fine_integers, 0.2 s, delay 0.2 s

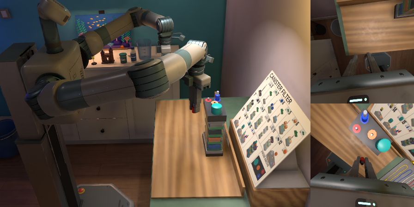R 621 -76 1054, -1 0 -100, 56 -83 0, 19. L 506 281 1050, 0 0 -100, 3 -100 0, 37. Base. Camera 513 -1119 1720, -5 85 -52, 100 2 -5
62100,-7628,105387,-30030,-9155,95,1851,50608,28069,104956,31401,508,9,3690,0,0,0

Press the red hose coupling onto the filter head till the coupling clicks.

67779,-345,110871,-29919,-9700,-11,1122,50605,28116,104940,31400,509,7,3690,9,5,2
